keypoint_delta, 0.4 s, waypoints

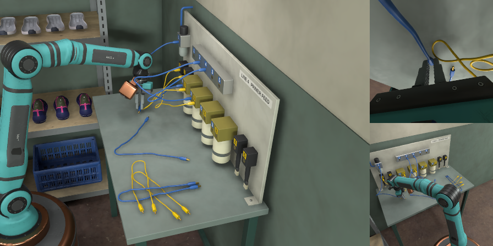R -192 951 1647, -4 97 -23, 99 0 -15, 12. Camera 983, 1 53 85, 100 -2 0

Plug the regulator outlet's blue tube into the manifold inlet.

R439432508534496475511496492
